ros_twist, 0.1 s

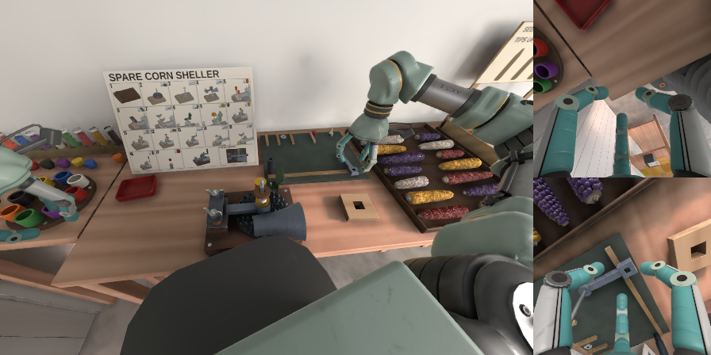R 380 -444 56, -8 5 -100, -26 96 7, 59, tips 0 -38 147, 33 19 147, -32 18 147. L 395 266 148, 1 0 -100, -27 -96 -1, 45, tips 0 30 146, 27 -15 147, -26 -16 146. Base. Head -22 47. Camera 98 -30 430, 63 -25 -73, -37 -93 0

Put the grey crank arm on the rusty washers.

right_twist: {linear: {x: -0.001, y: -0.003, z: -0.058}, angular: {x: 0.00, y: 0.00, z: 0.00}}
right_gripper: {position: 0.059}
right_thumb: {thumb_x: 0.000, thumb_y: 0.000, thumb_z: 0.000}
right_index: {index_x: 0.000, index_y: 0.000, index_z: 0.000}
right_middle: {middle_x: 0.000, middle_y: 0.000, middle_z: 0.000}
left_twist: {linear: {x: 0.000, y: 0.000, z: 0.000}, angular: {x: 0.00, y: 0.00, z: 0.00}}
left_gripper: {position: 0.045}
left_thumb: {thumb_x: 0.000, thumb_y: 0.000, thumb_z: 0.000}
left_index: {index_x: 0.000, index_y: 0.000, index_z: 0.000}
left_middle: {middle_x: 0.000, middle_y: 0.000, middle_z: 0.000}
cmd_vel: {linear: {x: 0.000, y: 0.000}, angular: {z: 0.00}}
head: {pan: 0.00, tilt: 0.00}
